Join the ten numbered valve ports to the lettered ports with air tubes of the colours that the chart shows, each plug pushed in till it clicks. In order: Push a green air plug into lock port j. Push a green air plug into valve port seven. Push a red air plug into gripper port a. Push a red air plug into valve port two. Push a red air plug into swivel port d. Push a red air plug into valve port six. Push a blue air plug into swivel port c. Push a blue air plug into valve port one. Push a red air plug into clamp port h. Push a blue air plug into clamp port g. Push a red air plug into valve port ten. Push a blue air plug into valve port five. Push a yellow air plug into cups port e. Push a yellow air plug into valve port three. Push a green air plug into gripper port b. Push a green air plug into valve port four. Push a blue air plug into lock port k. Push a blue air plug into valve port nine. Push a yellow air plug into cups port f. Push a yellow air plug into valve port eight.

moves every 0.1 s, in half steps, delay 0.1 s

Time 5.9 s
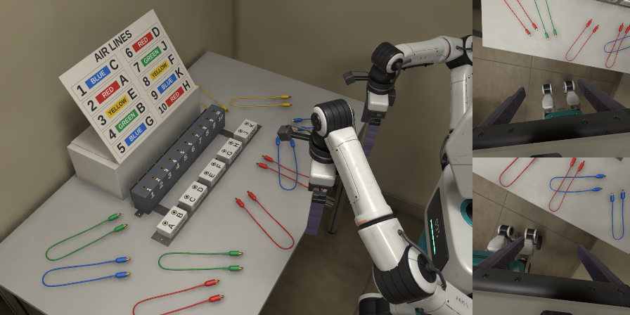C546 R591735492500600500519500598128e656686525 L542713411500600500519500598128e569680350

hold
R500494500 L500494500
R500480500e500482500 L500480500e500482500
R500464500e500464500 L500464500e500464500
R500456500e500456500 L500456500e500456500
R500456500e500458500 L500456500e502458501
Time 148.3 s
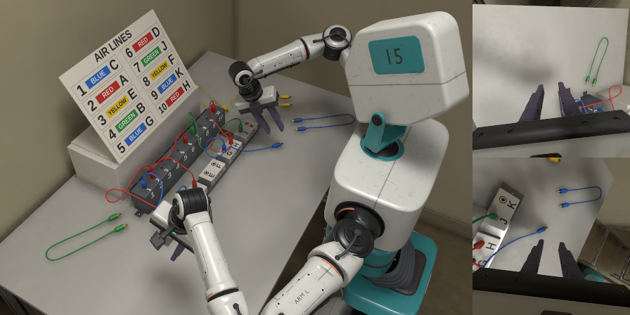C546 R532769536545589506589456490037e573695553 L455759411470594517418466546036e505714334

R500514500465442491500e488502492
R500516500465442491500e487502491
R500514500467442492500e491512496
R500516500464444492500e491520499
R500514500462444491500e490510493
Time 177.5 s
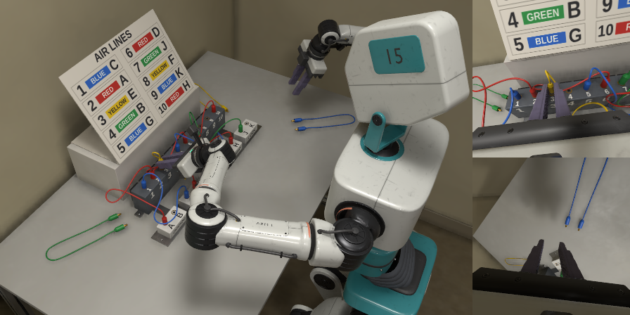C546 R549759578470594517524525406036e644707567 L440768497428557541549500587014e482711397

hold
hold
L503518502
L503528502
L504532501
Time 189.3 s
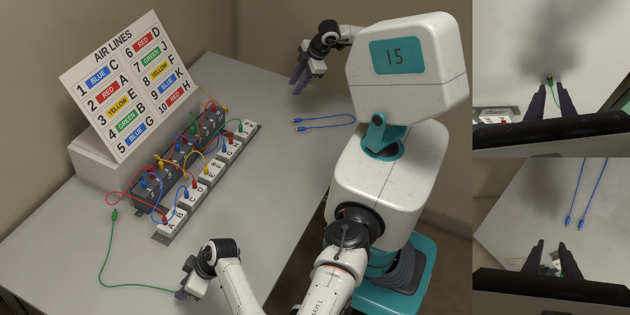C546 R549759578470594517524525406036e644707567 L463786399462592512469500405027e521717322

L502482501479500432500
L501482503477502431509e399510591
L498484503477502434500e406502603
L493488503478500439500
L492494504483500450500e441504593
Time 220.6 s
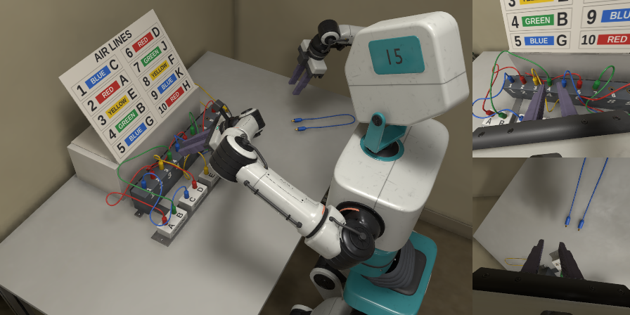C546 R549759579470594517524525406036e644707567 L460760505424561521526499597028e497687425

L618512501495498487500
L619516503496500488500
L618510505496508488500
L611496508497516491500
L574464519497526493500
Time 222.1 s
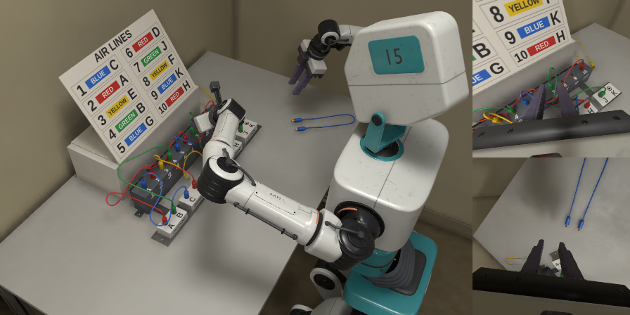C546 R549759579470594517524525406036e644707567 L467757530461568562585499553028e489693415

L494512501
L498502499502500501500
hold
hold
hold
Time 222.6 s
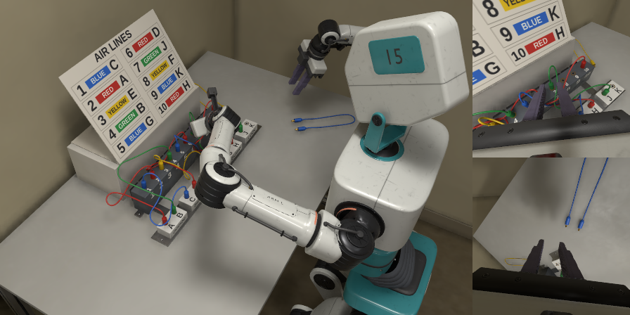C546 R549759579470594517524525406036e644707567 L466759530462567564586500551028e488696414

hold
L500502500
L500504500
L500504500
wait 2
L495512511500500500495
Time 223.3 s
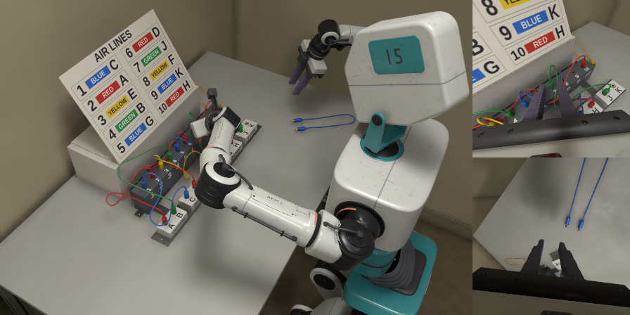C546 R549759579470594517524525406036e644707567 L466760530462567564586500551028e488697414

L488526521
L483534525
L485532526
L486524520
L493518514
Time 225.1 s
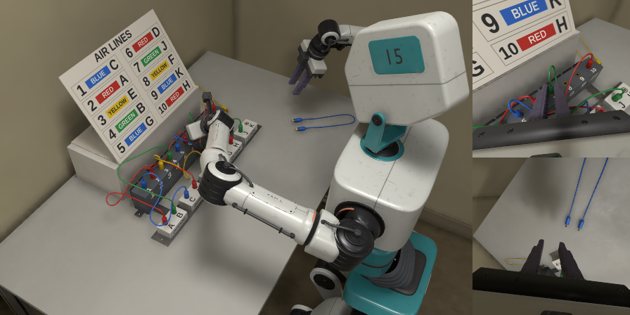C546 R549759579470594517524525406036e644707567 L462769537462567564586500551014e489704421

L501526498
L500534500
hold
L502528501
L502514501
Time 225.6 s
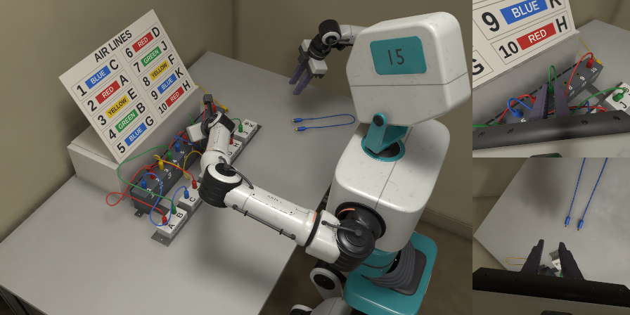C546 R550758578470594517524525406036e644707567 L462770537461565565586500551014e489705421

L502500501
L502498501
hold
hold
hold
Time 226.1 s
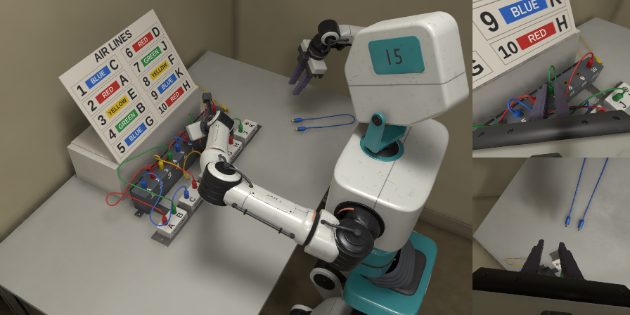C546 R549759579470594517524525406036e644708567 L462770537462567564586500551014e489704421

L503496499500500500514
hold
hold
hold
L501498498
hold
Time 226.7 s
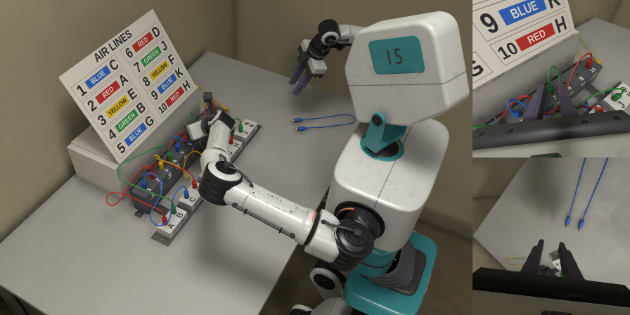C546 R549759579470594517524525406036e644707567 L463769537462567564586500551028e489704421

R501504498499500502500 L499498497
R510518490493500510500 L510478482
R520536477487498523500 L521456461
R530550470478498536500 L536450433498500499500
R534558465471498543500 L548460409497500498500e490450418
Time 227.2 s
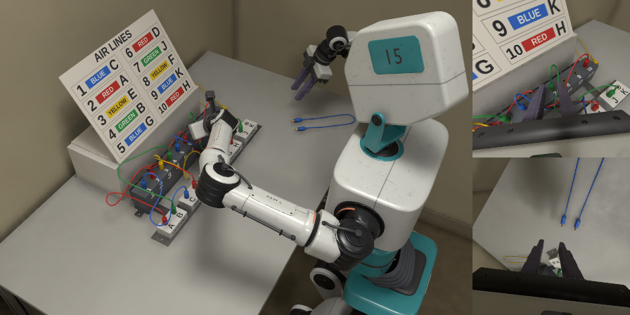C546 R552764575459591510522521405036e651715565 L466763531462567564586500551028e488700417

R533560462468496546500 L553482393495500497500e492460409
R533558462470494545500e582616398 L553504386495500497508e493478408
R530552467472496537500 L553514384495500497500
R525542474479498527500 L551518382495498497500
R515526486490498515500 L542518381495490489500
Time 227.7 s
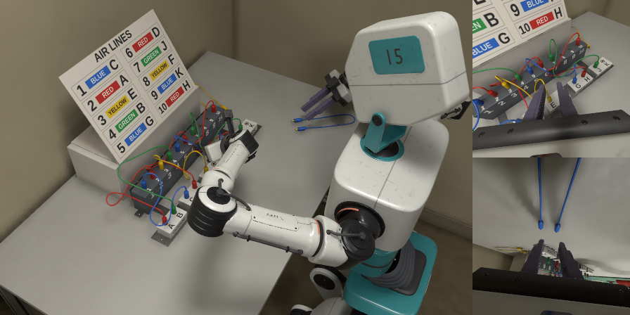C546 R561779566427567487520503402036e674745542 L480760501463569562586499551028e486692392

L528514377496480481500
L504508374498468472500e522502396
R501500498 L479504374496458466500
L460500378496452466500
L450498381496448466500
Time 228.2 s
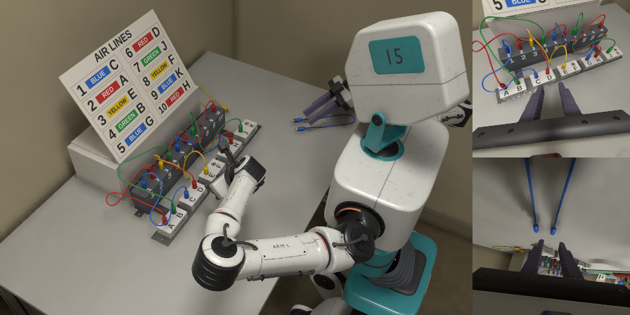C546 R562781565424564485521501402036e677749536 L481762468464578551567483572036e490693364

L446496381496444466500
L446494381495442468500e538520434
L446494381496442471500e538520441
L443494381496442473500e534524450
L445494382496444478500e531524458
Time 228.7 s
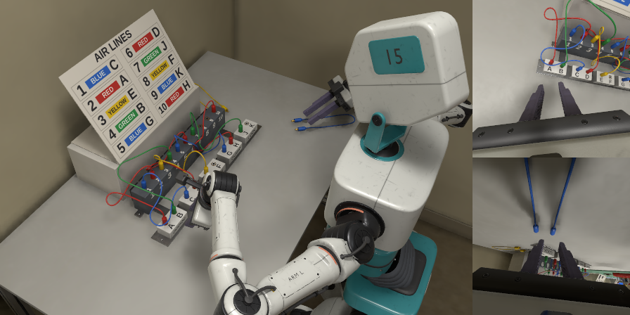C546 R562781565425564485521501402036e677749536 L466760436467589532516472595036e500701342

L448496387495450482500
L456496405495462487500
L466496426496472492500
L480498458
L493500486498494499500
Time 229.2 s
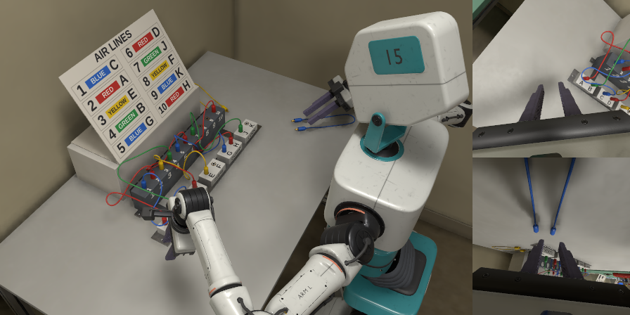C546 R562781565425564485521501402036e677749536 L455759412470594518478475594036e507707333

hold
hold
R491516499500500500487
R482534498
R482544498e490506508
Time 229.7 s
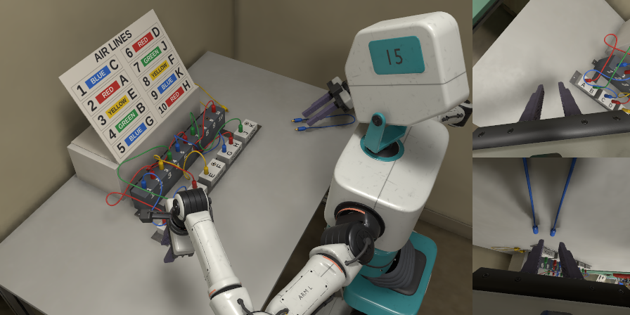C546 R561784565425564484521501402036e676749537 L455759411470594517477475594036e507708333

R487544498e492508504
R493534500e494506501
R498524499e497502501
R500514500e498502499
Re500500500
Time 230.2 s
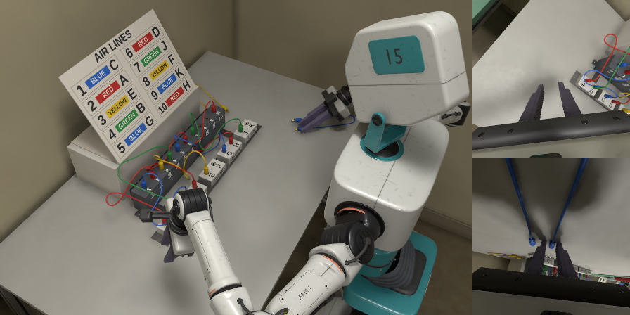C546 R558793564424564485521501402023e675750538 L455759411470594517477475594036e507707333

R500506500499500497477
hold
hold
hold
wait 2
R498478503507498500500
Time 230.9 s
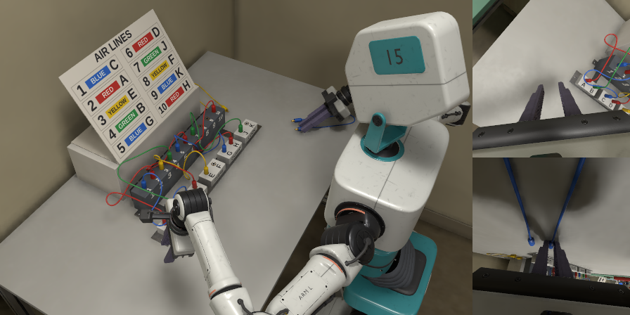C546 R558793564425564484521500402013e675749538 L455759411470594517477475594036e507707333

R495452504516492501500e499494504
R486440500532482503500e496474519
R476442500547472503500e498444535
R467450499556464499500e489426548
R461458497558462501500e477434547
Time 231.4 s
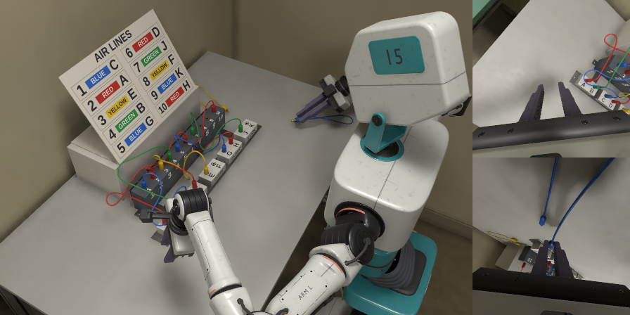C546 R554780564426567491536528411014e675743543 L455759411470594517477475594036e507708333

R458466498558462501500
R457472500557462498500
R457476500557462495500
R457478500557460495500
R457480500556460492500
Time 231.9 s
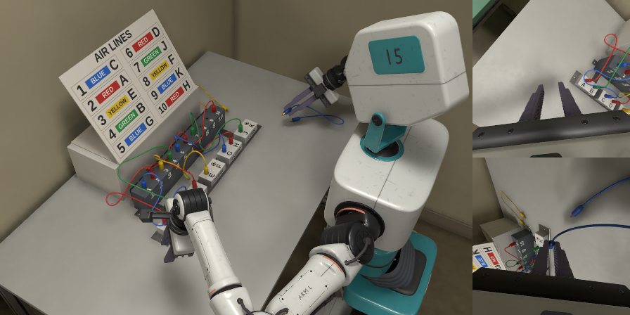C546 R543772564430571502564564457014e666728555 L455759411470594517477475594036e507707333

R457482500554460491500
R457484500556460489500
R455484498554460488500
R455488498553458486500
R454490500552458484500
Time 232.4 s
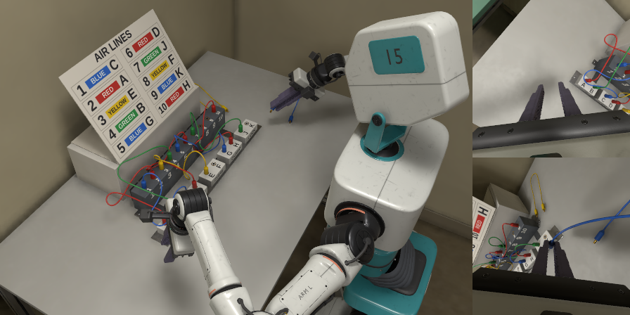C546 R530767564434574514575563520014e651717565 L455759411470594517477475594036e507707333

R452492499551458482500
R449496497551458482500
R445502499550458481500
R445510499549458478500e413452504
R452526499546460478500
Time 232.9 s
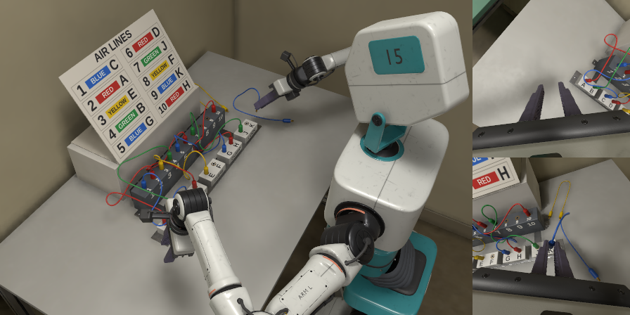C546 R516767563441577525564527572014e630706570 L455759411470594517477476594036e507707333

R460540499541464479500
R477550499525478488500
R491548499
R500532500
hold
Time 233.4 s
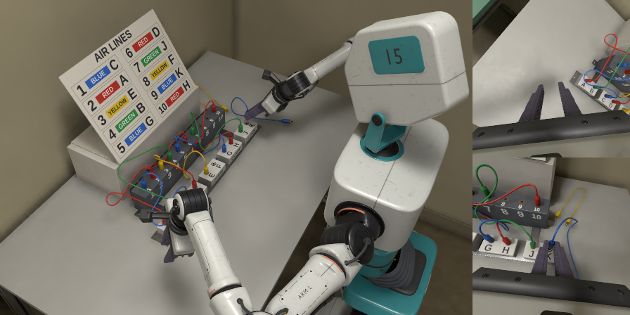C546 R509778563444577531548500587014e613702570 L455759411470594517477475594036e507707333

hold
hold
hold
R500510500
R501518498
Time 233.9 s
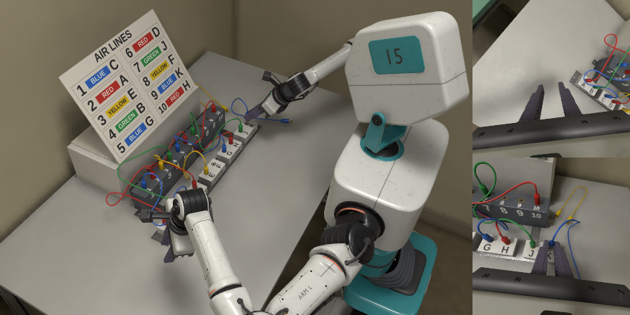C546 R509778563444576531549500587014e613702570 L455759411470594517477475594036e507707333

R501520498e496518502
R498514499e498520503
R500510500e501514503
hold
hold
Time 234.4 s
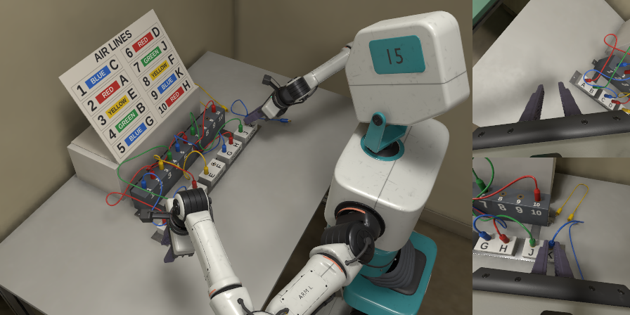C546 R509782563443576531549500587014e612706571 L455759411470594517477475594036e507707333

hold
hold
R500514500
R502524501
R502530501
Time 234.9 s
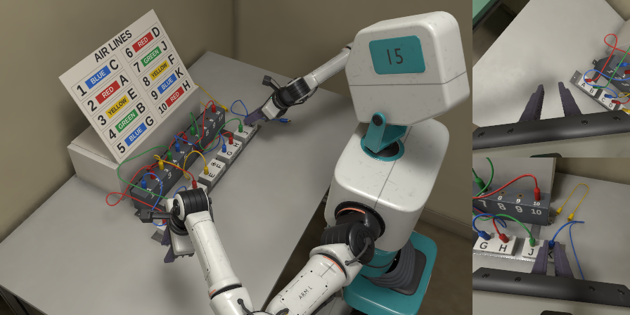C546 R509782563443576532549500587014e612706571 L455759411470594517477475594036e507707333

R502534501
R502528501
R502526501
R502512501
R502496501
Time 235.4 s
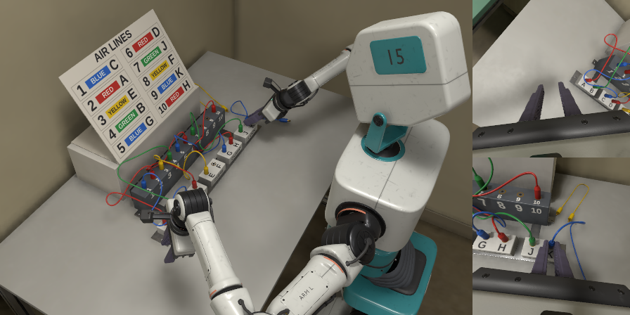C546 R509784563442575532548500587014e612708571 L455759411470594517477475594036e507707333

R503494499
hold
hold
hold
R500500500
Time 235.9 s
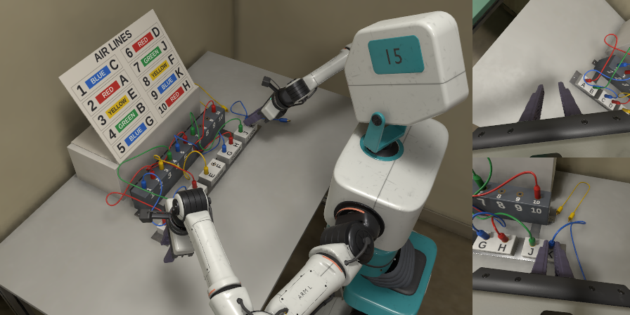C546 R509784563443576531548500587014e612707571 L454759411470594517477475594036e507707333

hold
hold
hold
R503500499500500500515
R502500501500500500514
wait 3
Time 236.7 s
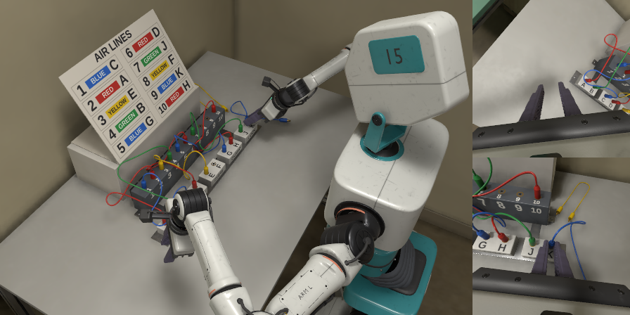C546 R509784563443576531548501587015e612707571 L455759411470594517477475594036e507707333

hold
R499498497
R509480497
R523454494499500497500
R537440499493500486500e531478497
R543440505484500467500e512482496
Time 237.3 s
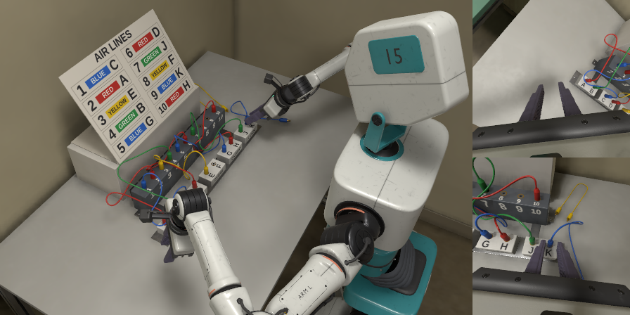C546 R511779562444577531549500587028e615706571 L455759411470594517477475594036e507707333

R545452512475500451500e488486497
R554478517469500443500
R558502525467498439510
R556522528467498439500
R553536529467498439500
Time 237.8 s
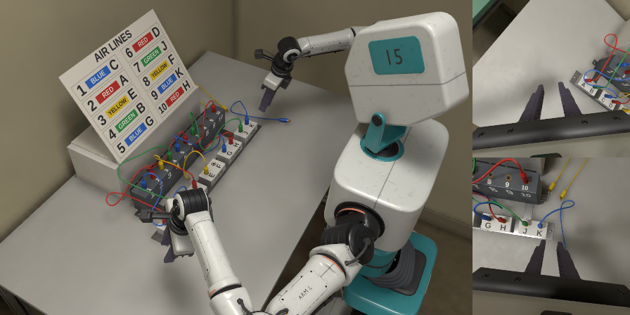C546 R525769566483598510548499588028e611701570 L455759411470594517477475594036e507708333

R551540532468500440500
R551538532472500445500
R547534530476500454500
R541530525482500466500
R521518515491500482500
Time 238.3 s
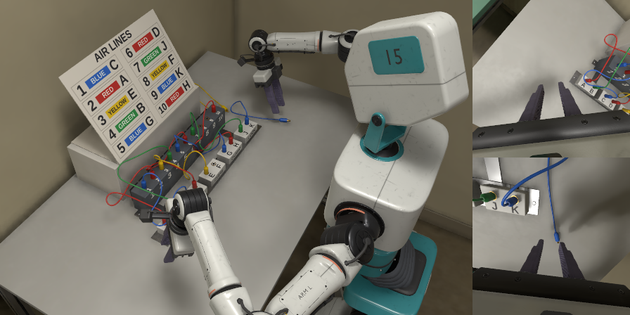C546 R539779574534592481547501588038e587708564 L455759411470594517477475594036e507708333

R505504506
hold
R501500503
R501502503503500499500
hold
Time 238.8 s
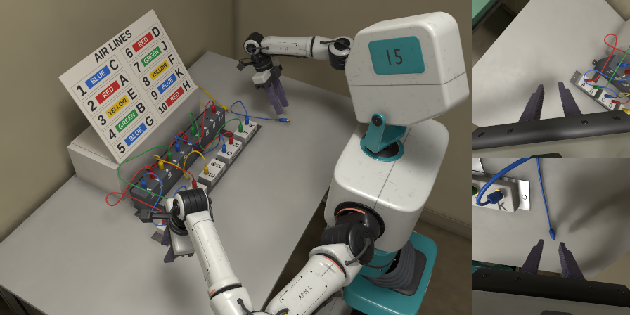C546 R542781576541588477547501588038e582711562 L455759411470594517477475594036e507708333

R501512498
R503530495
R506544495
R505548496
R504540498
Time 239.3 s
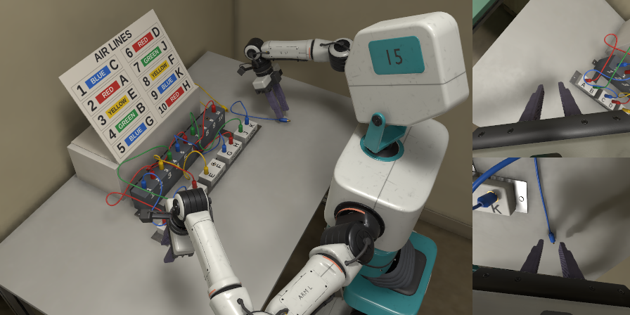C546 R542787576542588478547500588038e583714563 L455759411470594517477475594036e507708333

R501530498
R500518500
hold
hold
R499504502500498500463
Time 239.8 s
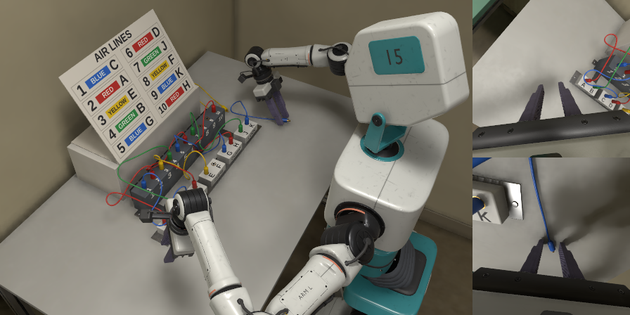C546 R543794575542588478547500588038e583717563 L455759411470594517477475594036e507708333

hold
hold
hold
hold
hold
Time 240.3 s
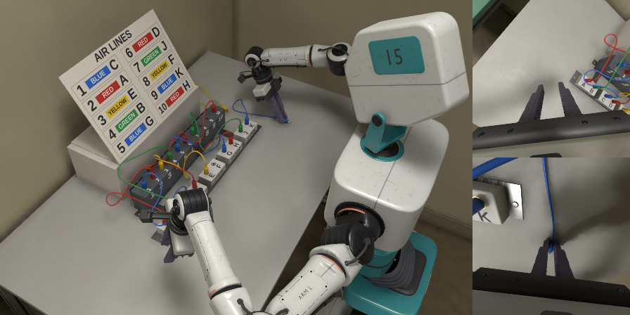C546 R543794575542588478546500589014e582717563 L455759411470594517477475594036e507708333

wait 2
R499474497502502504500
R495444494507502507500e528456512
R485424480516502516500e548438515
R473420462525504524500e558434515
R461422444532506534500
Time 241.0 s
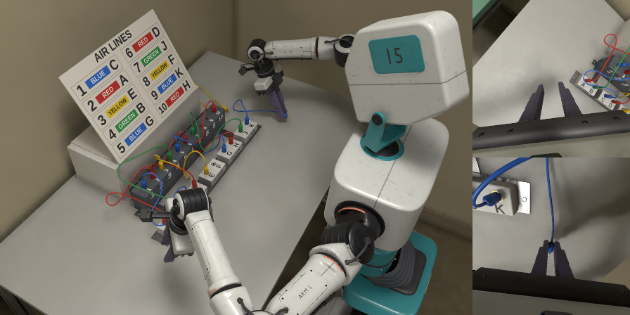C546 R541784573536592484547497588014e589709565 L455759411470594517477475594036e507707333

R448428431535508541500
R438436424539508546500
R429440427541508550500
R416450445540508551500
R402462467538508555500e473466479
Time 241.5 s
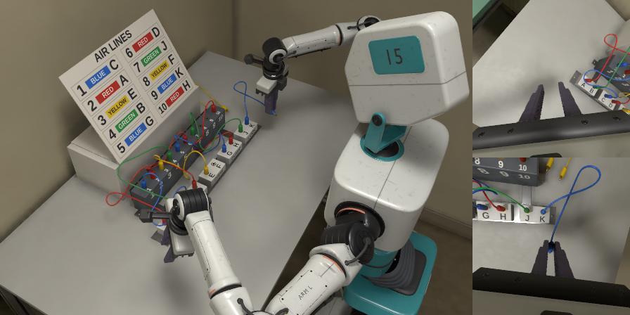C546 R526765556497598519556486581014e600694566 L455759411470594517477475594036e507707333

R390474488537506556500
R381482504537506556500
R379488514532504556500
R378492516530502555500
R385500516528502548500
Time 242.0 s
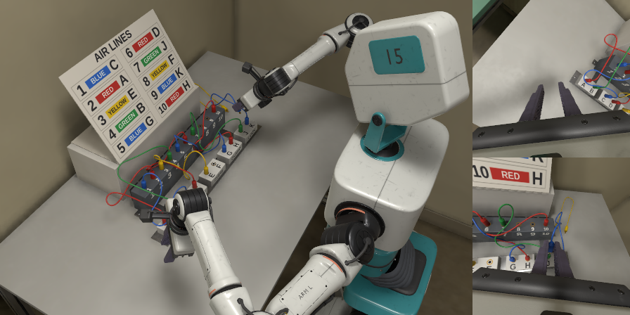C546 R496757553454573551568491573014e587691560 L455759411470594517477475594036e507707333

R396514514523500540500
R429530512514500526500
R466544508 L500500500
R489534505502500501500
hold
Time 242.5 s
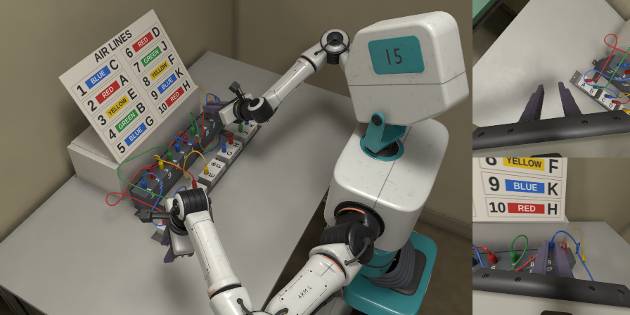C546 R473762556437547561570500572014e573701554 L455759411470594517477476594036e507707333

hold
hold
hold
R499510502
R500520500
R500522500
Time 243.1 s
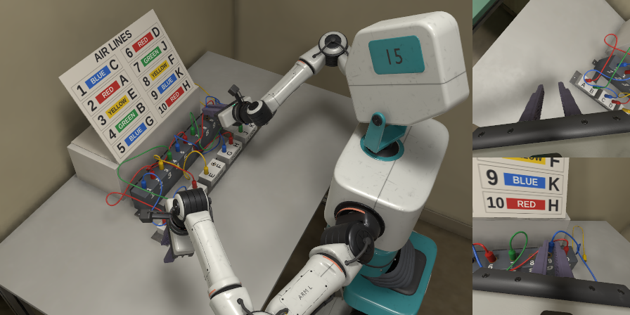C546 R473765556437547561570500572014e572702554 L455759411470594517477475594036e507707333

R500516500
hold
hold
hold
R502518501
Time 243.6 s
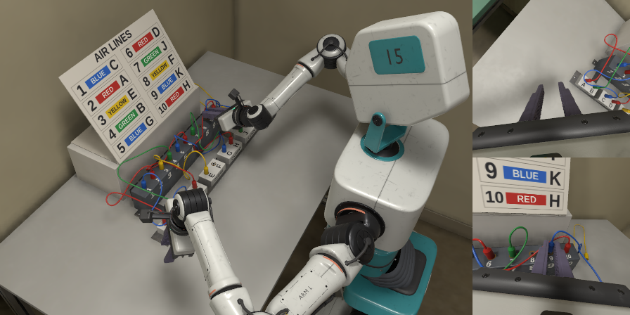C546 R473767556436547562570500572014e571704554 L455759411470594517477475594036e507707333

R502528501
R502532501
R501536503
R501530503
R501526503
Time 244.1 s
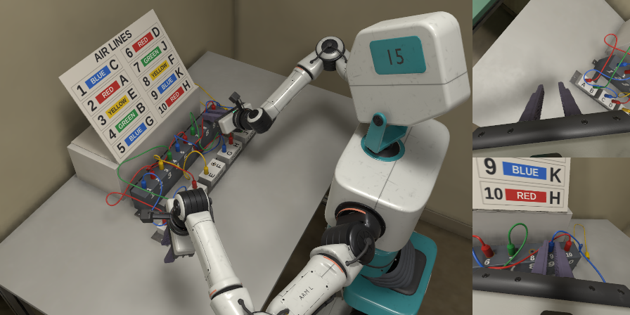C546 R473769555436545562570500572014e570706554 L455759411470594517477475594036e507707333

R501512503
R501498503
R502494501
hold
hold
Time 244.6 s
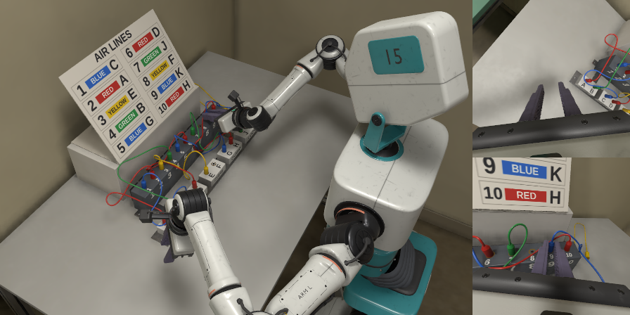C546 R473769556437548561569500572014e571705554 L454759411470594517477475594036e507708333

hold
R500498500500500500500
hold
hold
hold
R501500498500500500514
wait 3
R503498499
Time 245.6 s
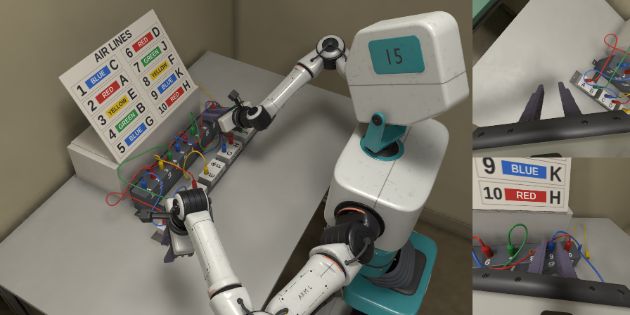C546 R473769556437548561569500572028e571705554 L455759411470594517477475594036e507707333

R515484489
R534466472498500496500
R561462460492502490500
R589468454486502485500
R609486461482500483500
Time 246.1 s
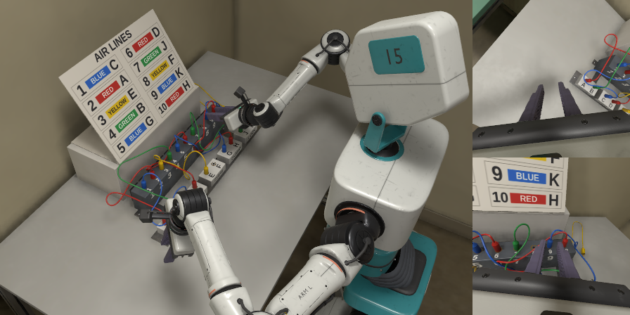C546 R481764550438551560569500572028e575700555 L455759411470594517477475594036e507707333

R618506472484500482508
R622518481484502482500
R622522491484502482500
R616524521489504488500e594506535
R607526553495506494500
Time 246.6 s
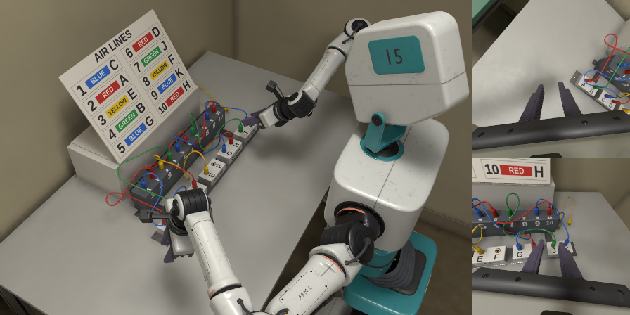C546 R512764543448569550569500572036e593696564 L455759411470594517477475594036e507707333

R591526579498508496500
R574524597499508497500
R538524604499508497500
R497522607498508499500
R450520592498508499500e483496500
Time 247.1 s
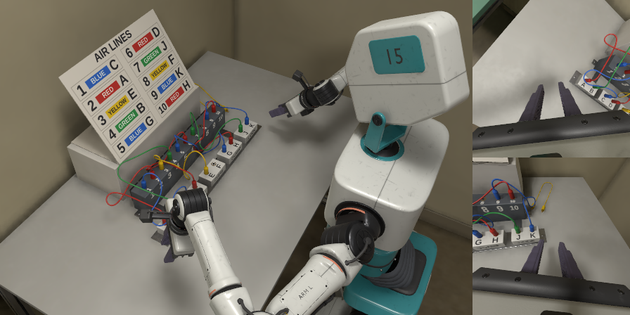C546 R533771564453572551574500568036e626706571 L455759411470594517477475594036e507707333

R411516567499508497500
R389510550501508498500
R383512544500506500500
R384518542500506500500
R388522540500506500500
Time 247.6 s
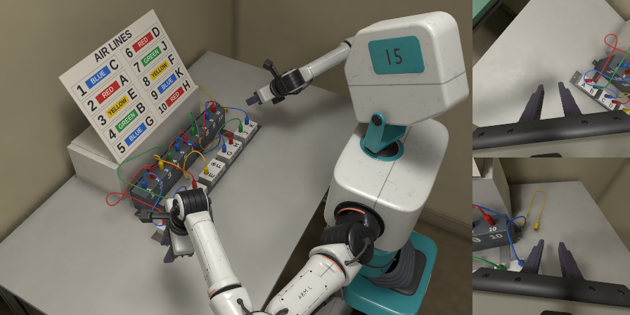C546 R511775583458573554578500562036e608703570 L455759411470594517477475594036e507707333

R405524532e412510474
R427524523499502502500
R456516511
R482508502
hold
